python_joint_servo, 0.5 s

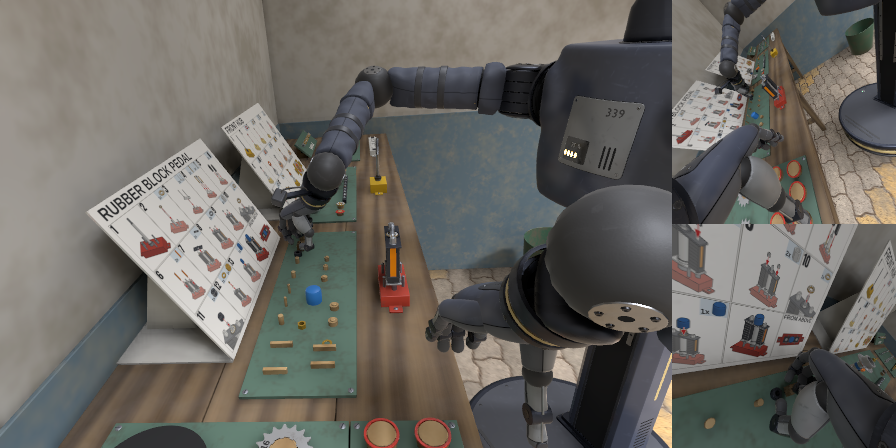R joints 96 41 -116 95 61 -87 125, 580 -299 25, 0 0 -100, 42 -91 0, 14, tips 17 26 107, 17 68 108, 6 43 74, -10 41 66, -21 39 60. L joints 52 48 -30 92 99 -102 -59, 496 265 140, 1 0 -100, 11 99 0, 96, tips 15 12 123, 21 -106 124, 4 -106 125, -13 -107 122, -28 -104 102. Torso joints 640. Base. Camera 708 494 447, -24 -87 -42, -95 30 -7
right.servo_j([1.670, 0.713, -2.021, 1.654, 1.056, -1.522, 2.176])
right.gripper.move(0.014)
right.move_thumb(0.017, 0.026, 0.107)
right.move_index(0.017, 0.068, 0.108)
right.move_middle(0.006, 0.043, 0.074)
right.move_ring(-0.010, 0.041, 0.066)
right.move_little(-0.021, 0.039, 0.060)
left.servo_j([0.916, 0.840, -0.519, 1.612, 1.734, -1.787, -1.032])
left.gripper.move(0.096)
left.move_thumb(0.015, 0.012, 0.123)
left.move_index(0.021, -0.106, 0.124)
left.move_middle(0.004, -0.106, 0.125)
left.move_ring(-0.013, -0.107, 0.122)
left.move_little(-0.028, -0.104, 0.102)
torso.move(0.640)
base.move(0.000, 0.000, 0.000)

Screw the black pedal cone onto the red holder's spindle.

right.servo_j([1.635, 0.704, -2.025, 1.637, 1.033, -1.501, 2.191])
right.move_ring(-0.010, 0.040, 0.066)
